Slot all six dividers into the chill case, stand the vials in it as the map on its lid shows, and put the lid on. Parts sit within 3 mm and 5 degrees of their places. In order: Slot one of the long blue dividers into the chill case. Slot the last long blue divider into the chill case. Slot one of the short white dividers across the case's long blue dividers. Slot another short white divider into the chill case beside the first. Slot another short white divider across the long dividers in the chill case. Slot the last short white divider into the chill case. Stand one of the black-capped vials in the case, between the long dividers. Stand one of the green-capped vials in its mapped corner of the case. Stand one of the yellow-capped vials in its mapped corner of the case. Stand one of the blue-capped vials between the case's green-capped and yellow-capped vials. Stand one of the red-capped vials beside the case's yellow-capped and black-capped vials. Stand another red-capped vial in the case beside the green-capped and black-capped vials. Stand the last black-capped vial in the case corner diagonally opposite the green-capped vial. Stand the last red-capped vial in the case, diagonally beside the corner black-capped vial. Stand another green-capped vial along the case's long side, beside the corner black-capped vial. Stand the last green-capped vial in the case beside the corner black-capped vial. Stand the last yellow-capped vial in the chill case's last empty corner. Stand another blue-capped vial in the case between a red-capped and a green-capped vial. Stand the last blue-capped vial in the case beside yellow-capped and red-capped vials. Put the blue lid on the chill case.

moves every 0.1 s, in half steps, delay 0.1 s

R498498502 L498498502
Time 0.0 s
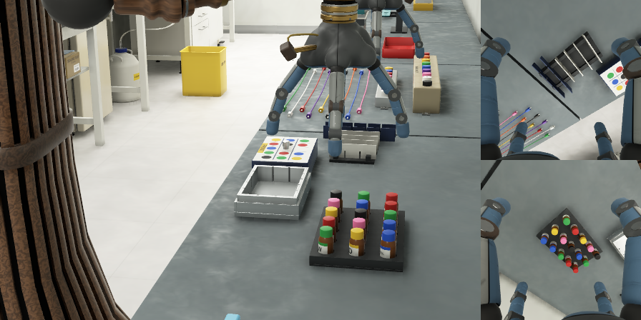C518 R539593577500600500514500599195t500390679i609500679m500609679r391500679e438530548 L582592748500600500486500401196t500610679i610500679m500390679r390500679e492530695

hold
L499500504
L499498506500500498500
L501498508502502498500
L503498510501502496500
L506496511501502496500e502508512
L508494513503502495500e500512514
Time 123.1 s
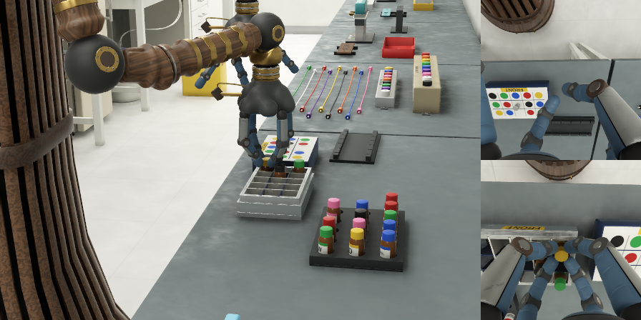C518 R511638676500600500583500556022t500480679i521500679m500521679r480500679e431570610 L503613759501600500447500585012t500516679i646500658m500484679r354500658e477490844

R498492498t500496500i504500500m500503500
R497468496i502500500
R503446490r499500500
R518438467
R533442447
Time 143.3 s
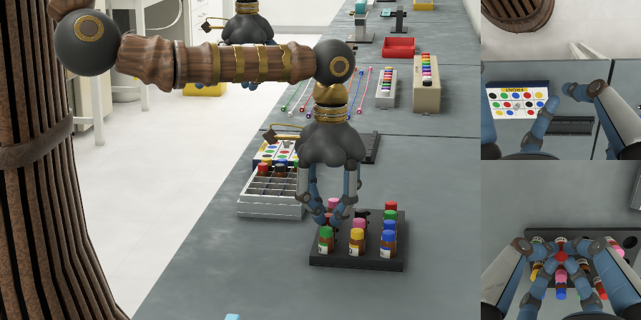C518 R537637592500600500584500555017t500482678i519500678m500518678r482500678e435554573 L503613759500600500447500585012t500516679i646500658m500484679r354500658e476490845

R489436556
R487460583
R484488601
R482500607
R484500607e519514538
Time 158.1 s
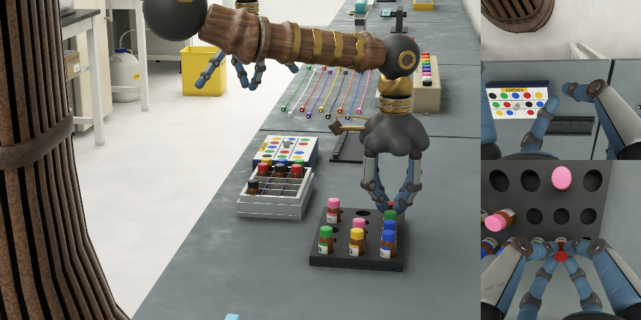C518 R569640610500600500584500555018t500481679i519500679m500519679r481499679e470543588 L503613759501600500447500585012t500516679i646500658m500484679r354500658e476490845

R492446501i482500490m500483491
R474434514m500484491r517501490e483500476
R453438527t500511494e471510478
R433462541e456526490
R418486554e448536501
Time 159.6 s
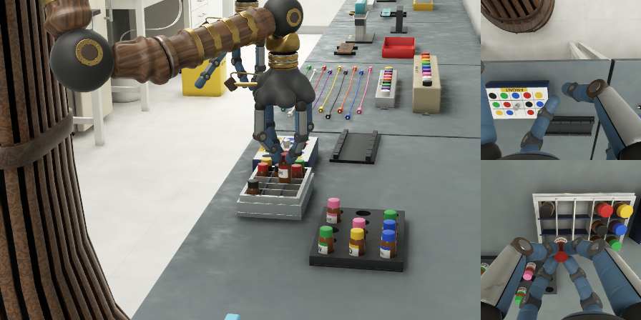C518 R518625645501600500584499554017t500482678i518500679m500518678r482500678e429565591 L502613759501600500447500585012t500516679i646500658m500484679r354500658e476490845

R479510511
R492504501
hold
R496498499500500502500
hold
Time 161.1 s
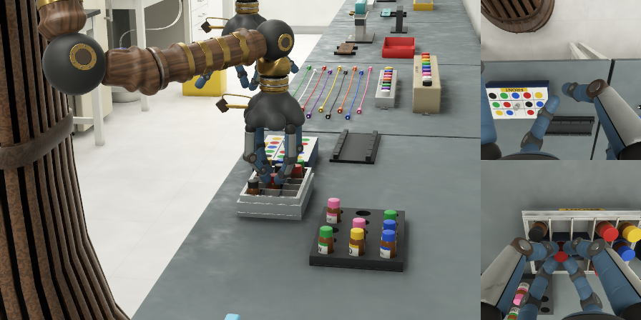C518 R514638647499600500584501554017t500482678i518500679m500518678r482499679e425567594 L503613759501600500447500585012t500516679i646500658m500484679r354500658e476490845

hold
R498498498500496500500t500508496i486500493m500487493r513500493
R498498498500494500500t500503499i495500498m500496498r505500498
Rt500499500i501500500m500501500r499500500
Ri501500500m500501500r499500500
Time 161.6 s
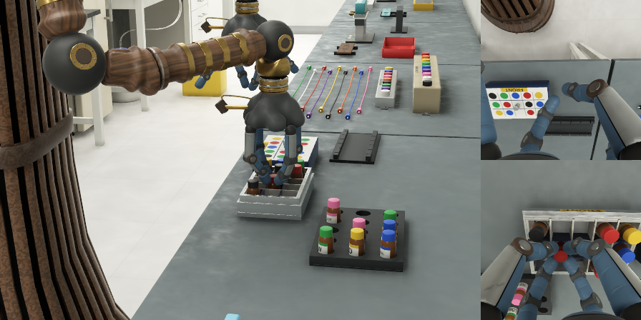C518 R514638647499600500583501556018t500481679i519500679m500519679r481499679e425566593 L503613759501600500447500585012t500516679i646500658m500484679r354500658e476490845

Rt500498499i502500499m500502499r498500499
R498498498t500498499i502500499m500502499r498500499
Rt500497500i503500500m500503500r497500500
R497492496t500498500
R499470492t500498500i503500500r497500500
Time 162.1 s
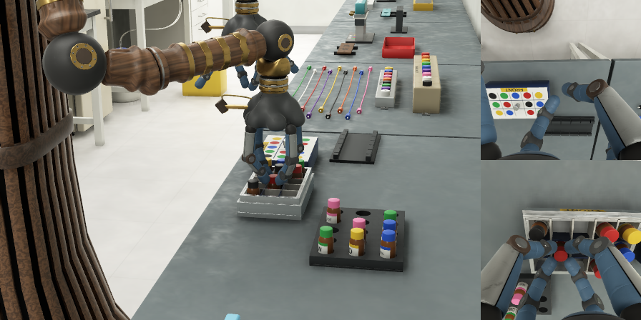C518 R514637648499600500583501556025t500478678i522500679m500522678r478499678e425566593 L503613759501600500447500585012t500516679i646500658m500484679r354500658e476490845

R502452484t500499500i502500500m500502500
R512456452t500499501r499501500
R521474420m500501500
R527488403
R529496399
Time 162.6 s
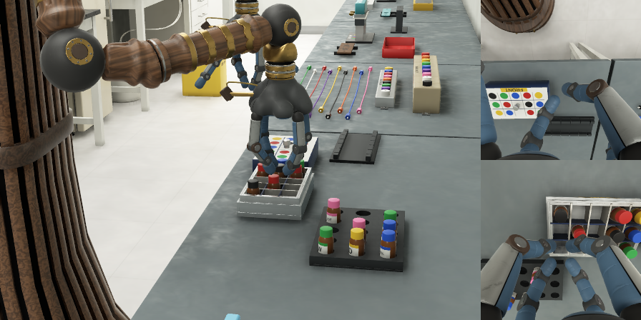C518 R518628635500600500583500556029t500476679i524500679m500524678r476500679e426564587 L503613759501600500447500585012t500516679i646500658m500484679r354500658e476490845

R529498399
R527500401
R527498401500502498500
R527498401
R527500401
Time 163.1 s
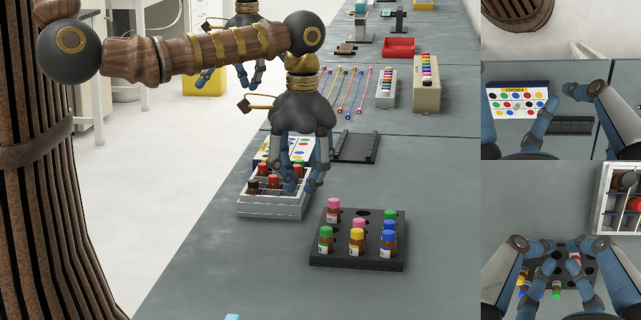C518 R527628607500600500583500555029t500476679i524500679m500524678r476500679e427558577 L503613759501600500447500585012t500516679i646500658m500484679r354500658e476490845

R525502406e519472463
R524504412e521472465
R523506420
R514518444
R506528469
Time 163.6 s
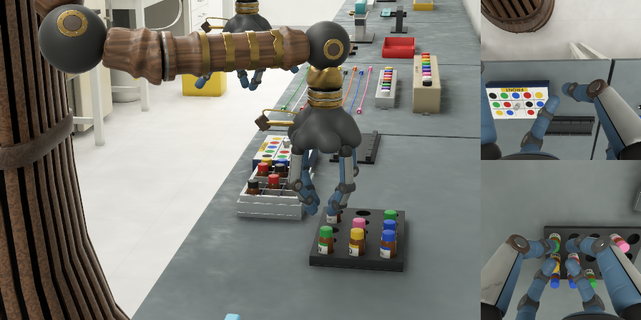C518 R534630583500600500583500555029t500476679i524500679m500524678r476500679e431551567 L503613759501600500447500585012t500516679i646500658m500484679r354500658e476490845

R500520488
hold
hold
hold
R498512500500504500500
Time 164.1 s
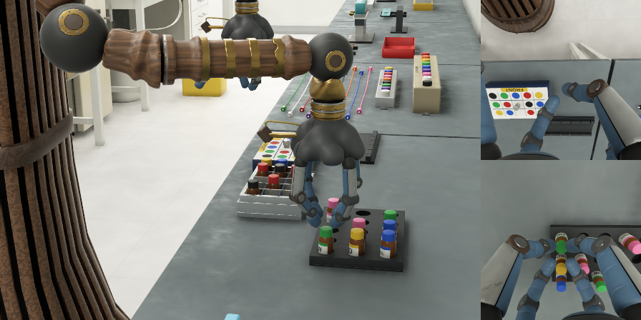C518 R535634580500600500583500555029t500476679i524500679m500524678r476500679e432551567 L502613759501600500447500585012t500516679i646500658m500484679r354500658e476490845

R500524502500508500500
R500526502
R498520500
R496510499
hold
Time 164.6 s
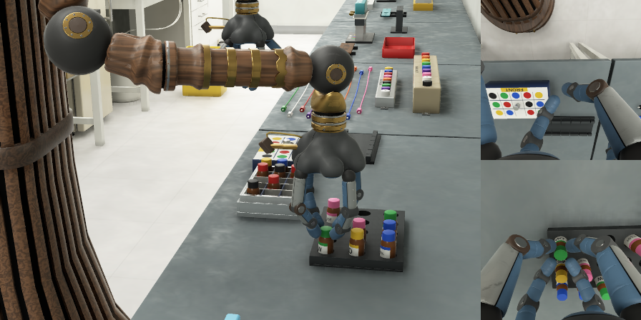C518 R535639581500600500585500552029t500476679i524500679m500524678r476500679e432552569 L503613759501600500447500585012t500516679i646500658m500484679r354500658e476490845

hold
hold
R498498500500498500500t500503500i497500500m500498500r502500500
R500500500500494500500t500505500i495500500m500496500r505500500
Rt500505500
R498498498t500505500i495500500m500496500r505500500
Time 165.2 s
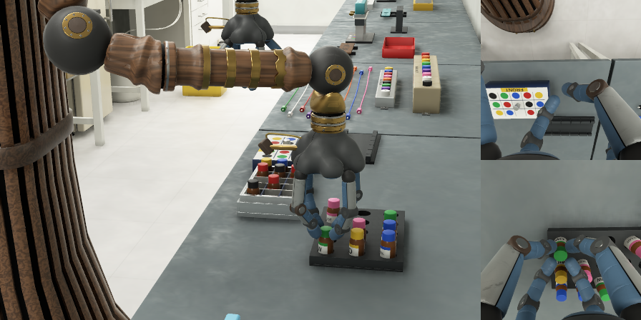C518 R535640581500600500584500554025t500479679i522500679m500523679r477500679e432552569 L503613759501600500447500585012t500516679i646500658m500484679r354500658e476490845

Rt500505500i495500500m500496500r505500500
Rt500502499i498500499m500499499r502500499
Rt500505496i492500495m500492496r508500495
R498494500t500510494i485500491m500486492r514500491
R496472501t500512493i482500490m500483490r518500490
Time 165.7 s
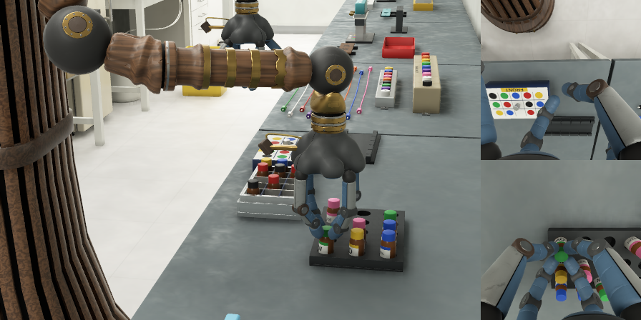C518 R535639581500600500584500555018t500482679i519500679m500520679r481500679e432552569 L502613759501600500447500585012t500516679i646500658m500484679r354500658e476490845

R495444505
R489424522r516500491e496488484
R480416543e494492489
R470426563e492504501
R463444582e492514515
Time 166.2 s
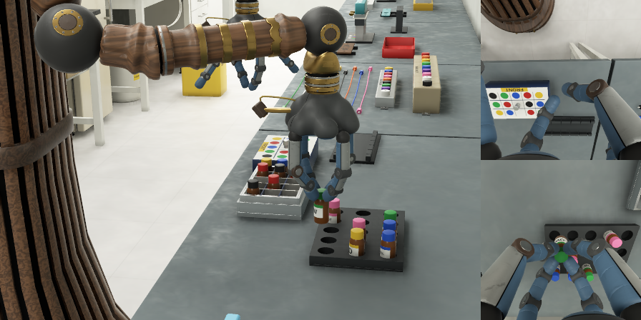C518 R532622587501600500584500555017t500483678i518500678m500519678r482500678e430551567 L503613759501600500447500585012t500516679i646500658m500484679r354500658e476490845

R458470593e491522525
R457490597e490526534
R455500601e489526540
R455502599e491524540
R455502599
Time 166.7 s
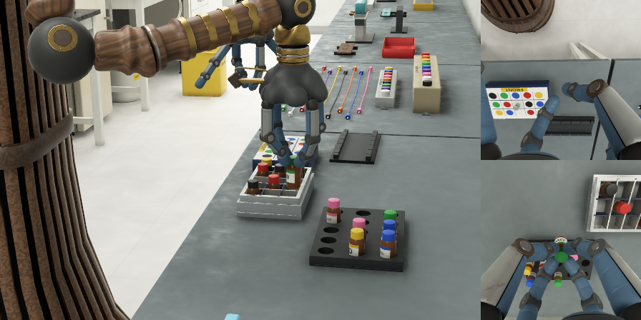C518 R521616613500600500584500555017t500483678i518500678m500519678r482500678e424557574 L503613759500600500447500585012t500516679i646500658m500484679r354500658e476490845

R455500599
R455498599
R454502595
R459518586
R465534571
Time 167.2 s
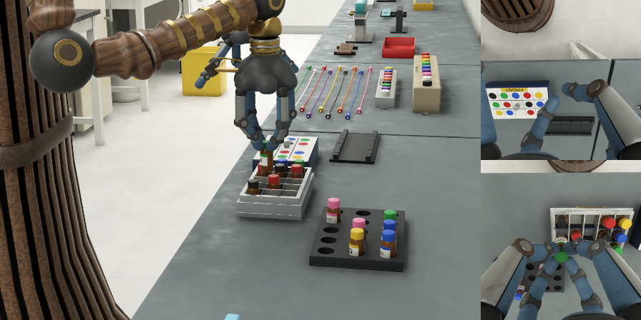C518 R509617641500600500584500555017t500483678i518500678m500519678r482500678e422564585 L503613759500600500447500585012t500516679i646500658m500484679r354500658e476490845

R478546543
R490548515502502500500
R496530503
hold
hold
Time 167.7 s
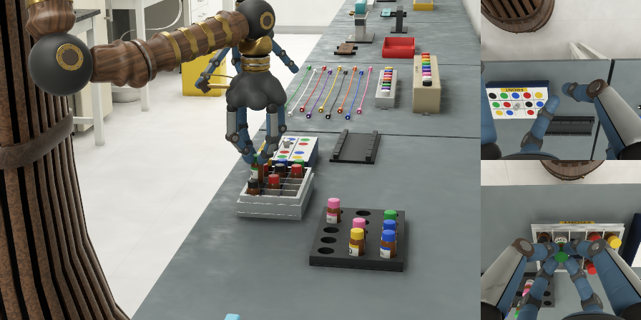C518 R505627649500600500584500554017t500483678i518500678m500519678r482500678e420566590 L503613759501600500447500585012t500516679i646500658m500484679r354500658e477490844

hold
R496514499
R496530499
R497538496
R499536496
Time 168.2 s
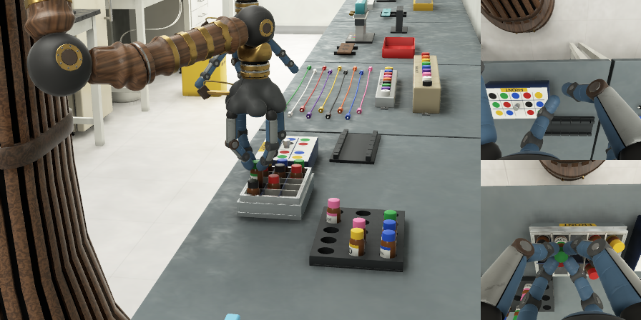C518 R505632650500600500584500554017t500483678i518500678m500519678r482500678e420566590 L503613759501600500447500585012t500516679i646500658m500484679r354500658e476490845

R498530498500498500500
R496522499
R498512498
hold
hold
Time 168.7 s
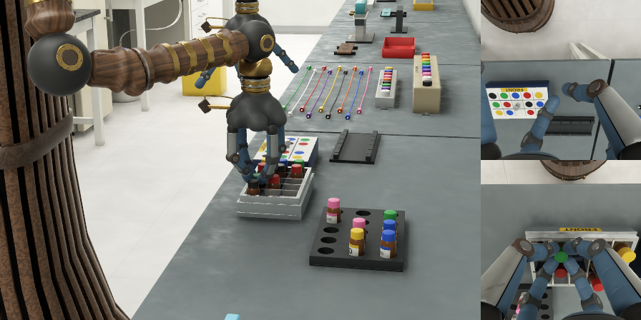C518 R505638649500600500584500555017t500483678i518500678m500519678r482500678e419566590 L503613759501600500447500585012t500516679i646500658m500484679r354500658e476490845

hold
R498500498500498500500t500506497i491500495m500492496r508500496
R498498498500496500500t500501500i499500500m500499500r501500500
Rt500499500i501500500m500501500r499500500
Rt500498500i502500500m500501500r499500500
Rt500498499i502500499m500502499r498500499
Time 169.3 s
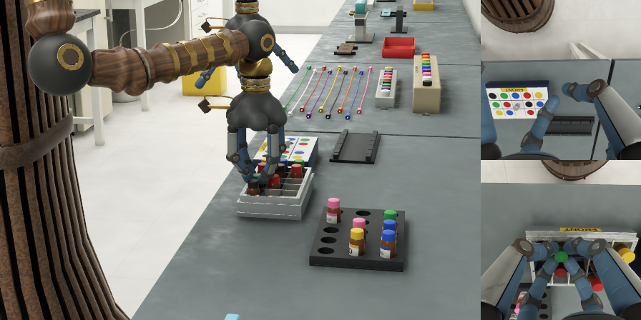C518 R505638649500600500583500556020t500481679i520500679m500521678r480500679e420566589 L503613759501600500447500585012t500516679i646500658m500484679r354500658e476490845

Rt500497499i502500499m500503499r497500499
R498498498i503500500m500503500r496500500
R498492498t500497500r498500500
R501470496m500500501r499500501
R509452489t500498501m500500501r499500501
R532458469i501500501
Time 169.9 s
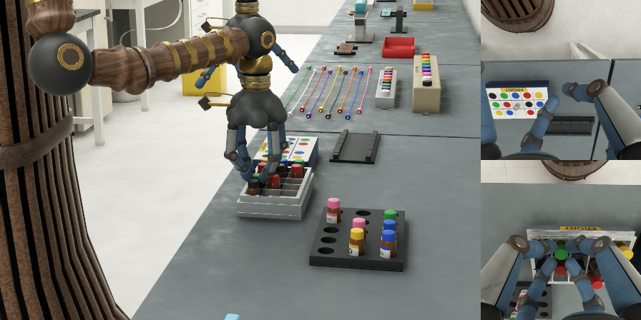C518 R506635649500600500583500556027t500477678i523500679m500524678r477500678e420566589 L503613759501600500447500585012t500516679i646500658m500484679r354500658e476490845

R559472447i501500500
R572488436m500501500
R576496435
R576498433
R574498433
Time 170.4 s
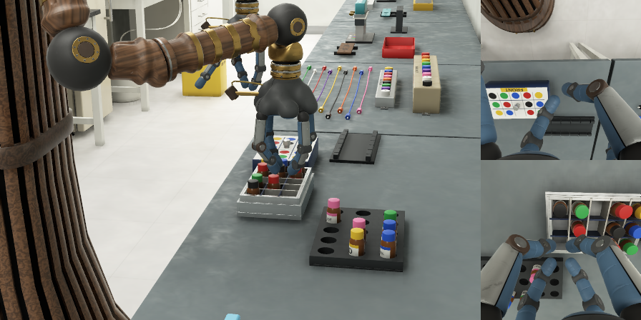C518 R522628636499600500583501556029t500476679i524500679m500524679r476500679e430563587 L503613759501600500447500585012t500516679i646500658m500484679r354500658e477490844

R574498433
R576498433499502496500
R576500433
R576500433
R574500435
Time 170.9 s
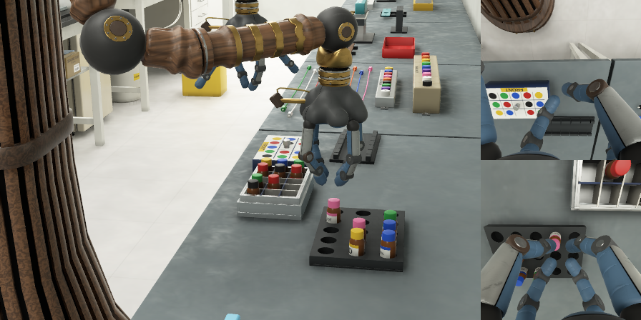C518 R544628618499600500583501555029t500476679i524500679m500525679r476500679e446554581 L503613759501600500447500585012t500516679i646500658m500484679r354500658e476490845

R570500438e565454485
R565504441500502498500
R559508444
R541518460
R523526477
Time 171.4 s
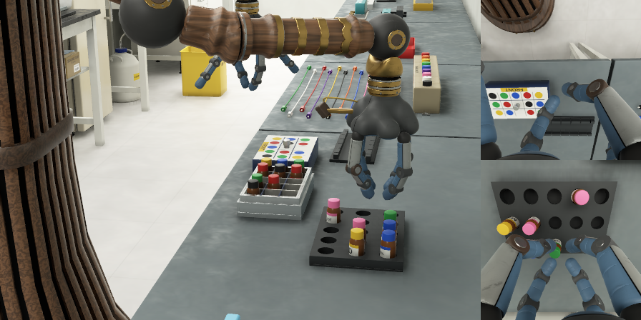C518 R563630601499600500584501555029t500476679i524500679m500525679r476500679e463543579 L503613759501600500447500585012t500516679i646500658m500484679r354500658e476490845

R507520489
hold
R496500499
hold
R498502498
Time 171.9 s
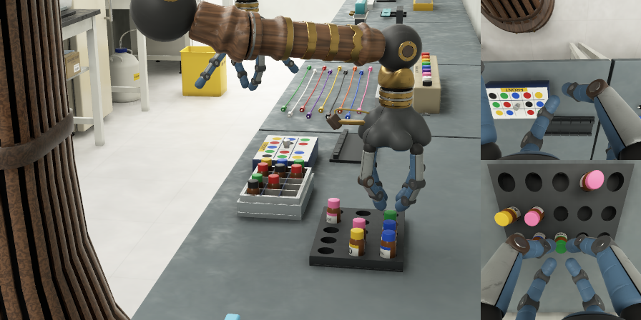C518 R567634598500600500584500555029t500476679i524500679m500525679r476500679e466542580 L502613759501600500447500585012t500516679i646500658m500484679r354500658e476490845

R498512498500502500500
R496522499500504500500
R496524501
R498522500500502498500
R496512499
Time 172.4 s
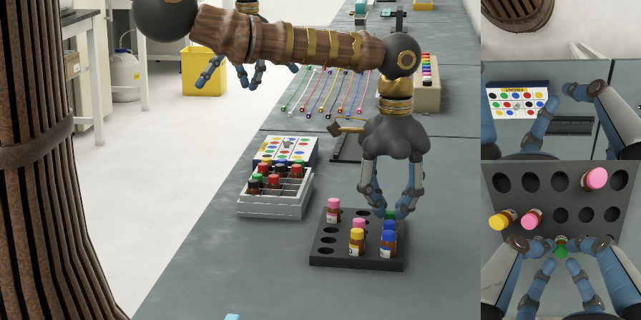C518 R567638598500600500585500553029t500476679i524500679m500525679r476500679e466542582 L503613759500600500447500585012t500516679i646500658m500484679r354500658e476490845

R496502499
hold
hold
R498498498500498500500t500505500i496500500m500495500r505500500
R498498498500494500500
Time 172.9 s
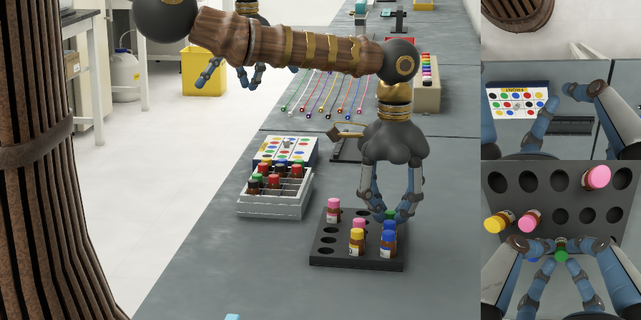C518 R567640598500600500585500553029t500476679i524500679m500525679r476500679e466543583 L503613759501600500447500585012t500516679i646500658m500484679r354500658e476490845

Rt500506500i495500500m500495500r506500500
Rt500506500i495500500m500495500r506500500
Rt500501500i498500500m500499500r506500500
Rt500504497i495500497m500495497r505500496
Rt500508494i489500493m500488493r512500492
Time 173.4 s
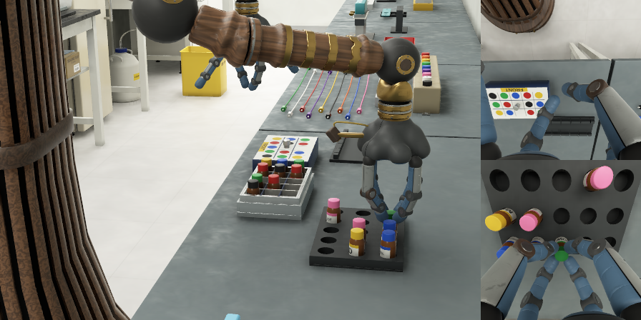C518 R567639598500600500584500555020t500481680i520500680m500521680r482500681e466542582 L503613759501600500447500585012t500516679i646500658m500484679r354500658e476490845

R498496500t500511494i484500491m500484491r515500490
R496472501
R490444503t500510495
R472426516m500485492r515500492e480498472
R452422531t500511493i483499490m500483490r517500490
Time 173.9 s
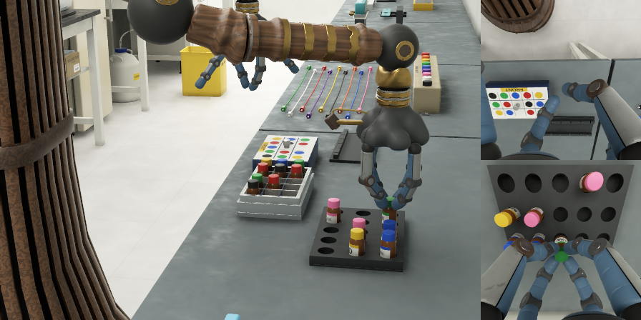C518 R566631599501600500584500555017t500483679i519501678m500519678r482500678e464543580 L503613759500600500447500585012t500516679i646500658m500484679r354500658e476490845

R434438545
R421462555t500511494i483499491
R414482562m500483491
R412496565e445538514
R410502565e446536517
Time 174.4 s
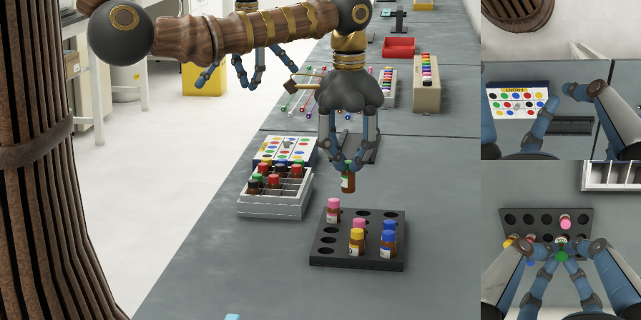C518 R546619614501600500584499555017t500482678i519500678m500519678r483500678e448551578 L502613759501600500447500585012t500516679i646500658m500484679r354500658e476490845

R410502563e445536526
R412504563501502504500e444534530
R413506560e446532530
R417512556e449528527
R426518550e455522522
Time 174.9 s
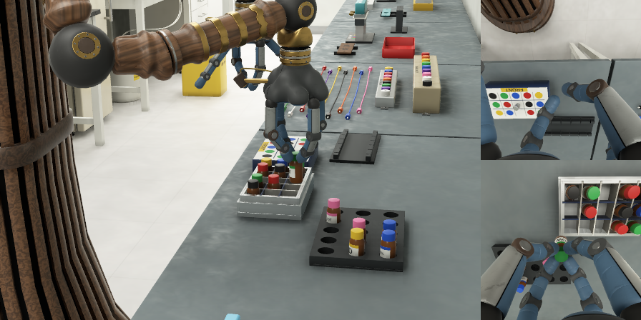C518 R522620631501600500584499554017t500482678i519500678m500519678r483500678e430561584 L502613759500600500447500585012t500516679i646500658m500484679r354500658e476490845

R446528536
R468536520
R485524508
hold
hold
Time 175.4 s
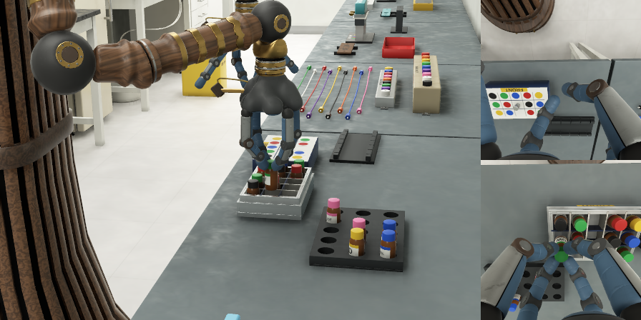C518 R513627638500600500584500554017t500482678i519500678m500519678r483500678e422565588 L503613759500600500447500585012t500516679i646500658m500484679r354500658e476490845

hold
R496500499
hold
R498508498
R498522498
R496532499
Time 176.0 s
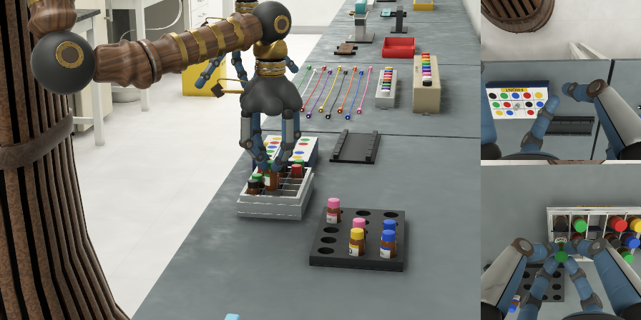C518 R512628638499600500584501554017t500482678i519500678m500519678r483500678e422565588 L502613759501600500447500585012t500516679i646500658m500484679r354500658e476490845

R495538497
R496536499
R498528498
R498516498
hold
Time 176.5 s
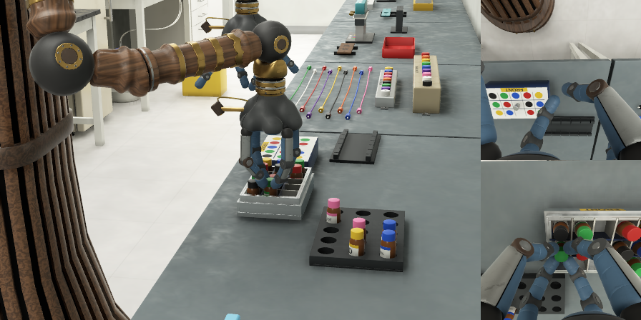C518 R512637638499600500584501554017t500482678i519500678m500519678r483500678e421566589 L503613759501600500447500585012t500516679i646500658m500484679r354500658e476490845

hold
hold
R498500498502498498500t500506497i491500495m500492496r508500496
R498500498502494498500t500499500i499500500m500499500r501500500
R498498498500496500500i501500500m500501500r499500500
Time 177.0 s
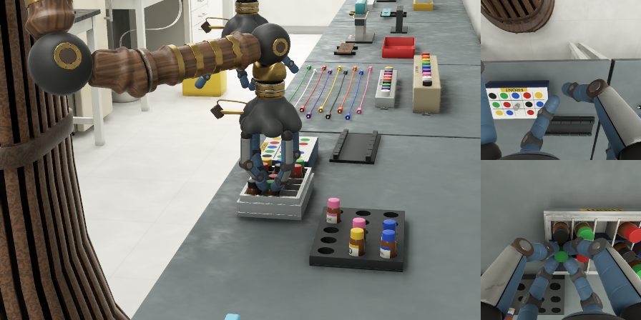C518 R512638638500600500583500555017t500482679i519500678m500519678r482500679e420565588 L503613759501600500447500585012t500516679i646500658m500484679r354500658e476490845

Rt500498500i502500500m500501500r499500500
Rt500498499i502500499m500502499r498500499
Rt500498499i503500499m500503499r498500499
R498498498t500497500i503500500m500504500r497500500
R497492496m500502500r497500500
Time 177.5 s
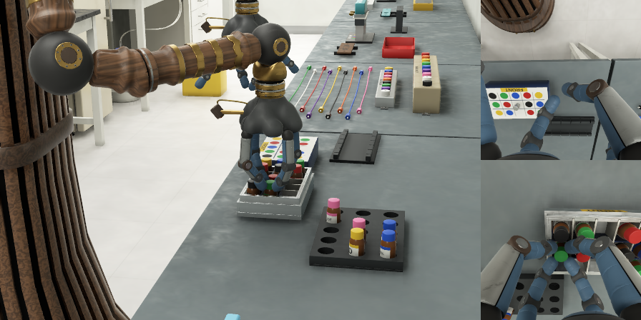C518 R512638638500600500583500556024t500479678i522500678m500522678r479500678e421565588 L503613759500600500447500585012t500516679i646500658m500484679r354500658e476490845

R499470494
R506450485t500499500r498500500
R522456457m500501500
R539474428m500501501
R549490413
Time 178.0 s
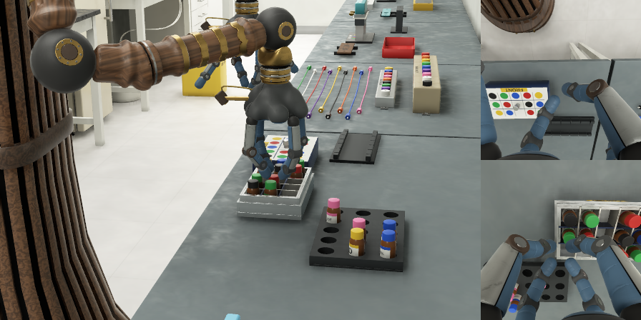C518 R516629632500600500583500556028t500476678i524500678m500524678r476500678e422564585 L502613759501600500447500585012t500516679i646500658m500484679r354500658e476490845

R552498408
R550498410
R550498410500502498500
R550498410
R548498411
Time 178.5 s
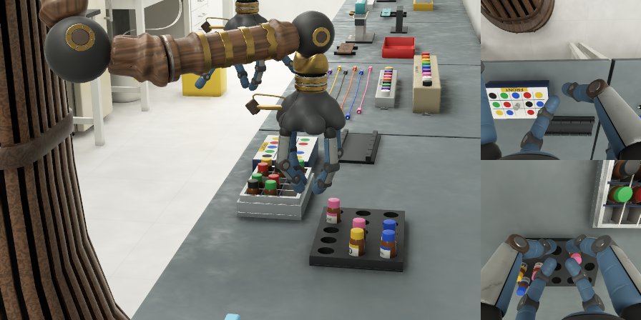C518 R531629607499600500583500556029t500476678i524500678m500525679r476500678e431557577 L503613759501600500447500585012t500516679i646500658m500484679r354500658e476490845

R549498413t500499501
R547500415
R543504419
R539508428498502498500e541466478
R527518448
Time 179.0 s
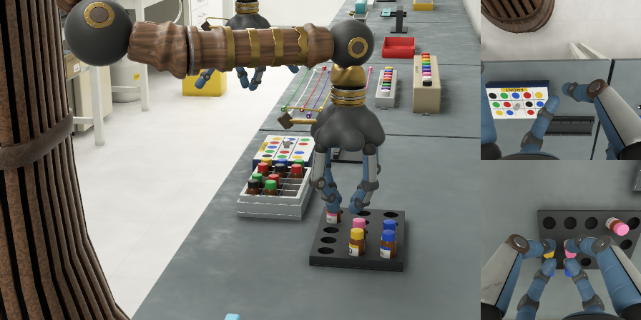C518 R545629583499600500583500555030t500475679i524500678m500525679r476500678e441549569 L503613759501600500447500585012t500516679i646500658m500484679r354500658e476490845

R514526470
R504520487
hold
hold
R496498503500500500500
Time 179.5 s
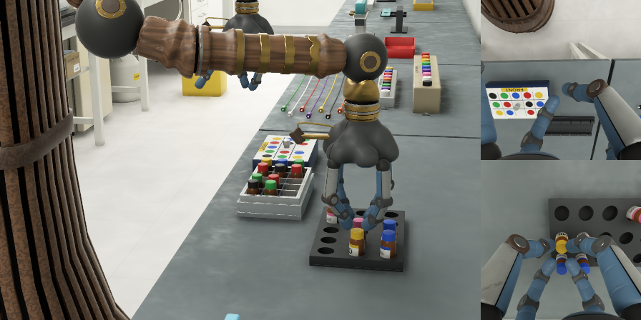C518 R549634577500600500584500555030t500475679i524500678m500525679r476500678e446546568 L503613759501600500447500585012t500516679i646500658m500484679r354500658e476490845

hold
R498502500
R498512500500502500500
R498522500502506500500
R498524500
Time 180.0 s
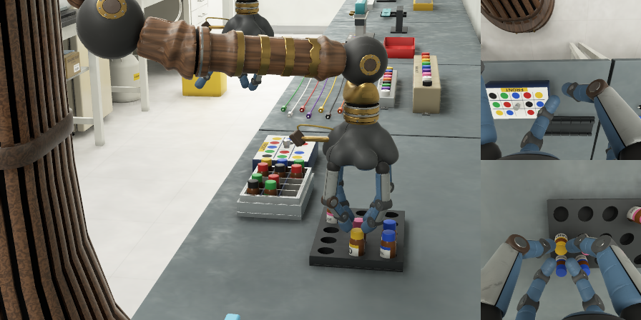C518 R549636578500600500584500554030t500475679i524500678m500525679r476500678e446546568 L503613759501600500447500585012t500516679i646500658m500484679r354500658e476490845

R498520498
R498512498
hold
hold
hold
R496498499500498500500t500506500i496500501m500495500r504500501
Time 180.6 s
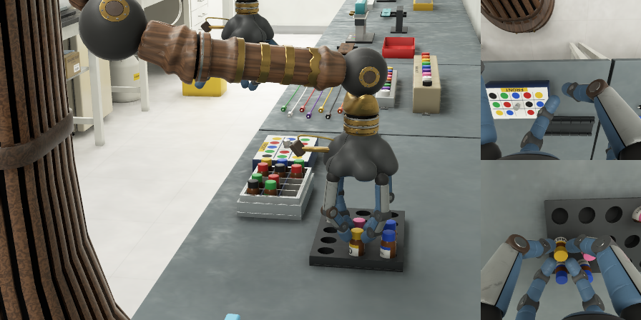C518 R549640578500600501585500553030t500475679i524500678m500525679r476500678e447547570 L503613759501600500447500585012t500516679i646500658m500484679r354500658e476490845

R498498498500494500500
R498498500t500506499i495500500m500494500r505500500
Rt500506499i494500499m500494499r506500499
Rt500501499i494500499m500499499r506500499
Rt500502499i496500498m500496498r504500498
Rt500507496i490500494m500489494r510500494
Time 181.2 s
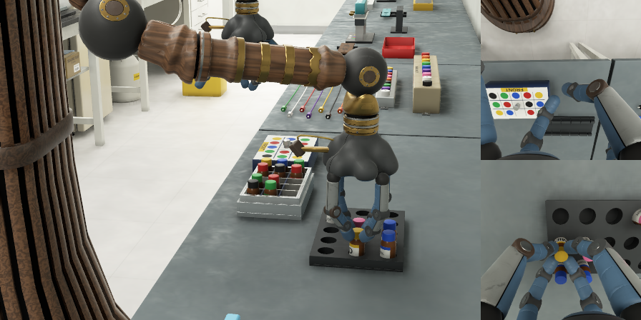C518 R549640578500600500584500555020t500481679i519500680m500520680r481500680e447547570 L503613759501600500447500585012t500516679i646500658m500484679r354500658e476490845

R498494498t500512493i484500490m500482490r516500490
R498472498t500513493i482500490m500481490r518500490
R496446501
R493428511
R489422522e496490482
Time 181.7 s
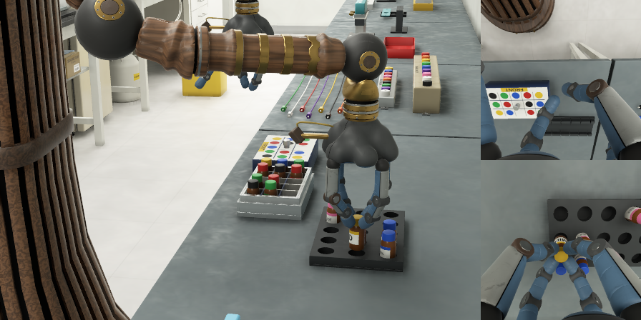C518 R548632578500600500584500555017t500482678i518500679m500519679r482500679e445546568 L503613759500600500447500585012t500516679i646500658m500484679r354500658e476490845

R479430541e492496489
R470442561e488506502
R462464578e486516514
R457484587e485524524
R456496591e486528530
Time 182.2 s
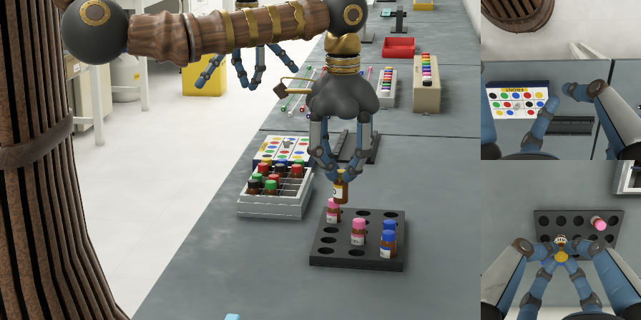C518 R541616593500600500584500555017t500482679i518500679m500519679r482500679e440548567 L502613759501600500447500585012t500516679i646500658m500484679r354500658e476490845

R456500593e486528532
R454500593e488526534
R454500591500502500500e491524536
R456500591
R458504589
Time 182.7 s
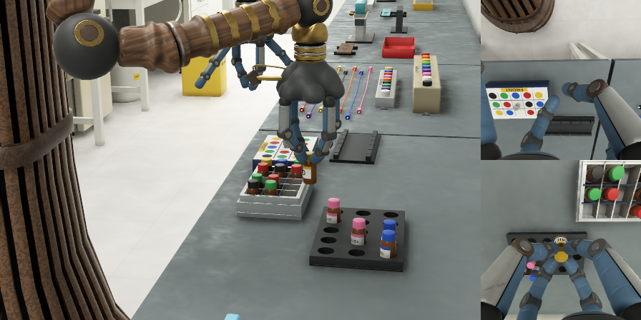C518 R529616620501600500584500554017t500482679i518500679m500519679r482500679e434556576 L503613759500600500447500585012t500516679i646500658m500484679r354500658e476490845

R462518578
R468536561
R479546535
R489546512
R496528501
